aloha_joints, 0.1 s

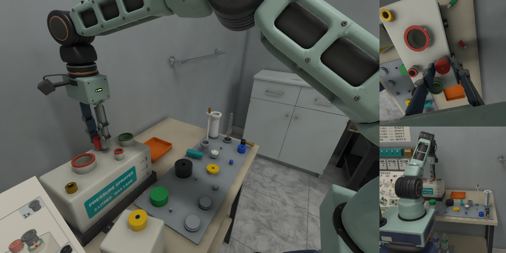R joints 4 52 21 56 -17 75 -76, 673 57 942, 0 -1 -100, 100 -1 0, 42. Torso joints 312. Base. Camera 224 315 1232, 44 -76 -47, -86 -51 3
[0.075, 0.910, 0.358, 0.971, -0.298, 1.305, -1.329, 0.30, 0.312, 0.000, 0.000, 0.000]

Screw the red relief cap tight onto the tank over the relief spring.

[0.115, 0.921, 0.446, 0.977, -0.370, 1.309, -1.770, 0.30, 0.312, 0.000, 0.000, 0.000]
